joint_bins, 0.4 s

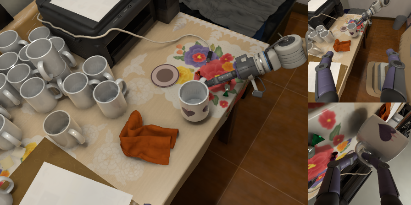R joints 72 90 -127 108 27 11 36, 397 -416 65, 79 45 -42, 5 64 77, 7, tips 0 -12 146, 0 12 147. L joints 96 29 -60 143 -64 -7 -145, 275 -17 304, 17 -79 -59, -98 -16 -8, 126, tips 0 75 146, 0 -74 147. Torso joints 427. Camera 250 31 739, 34 -42 -84, -89 -43 -14

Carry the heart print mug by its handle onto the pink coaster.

128 128 128 128 127 129 130 0 128 128 128 128 128 128 128 128 128 128 128 128 128 255 128 128 128 128 128 128 128
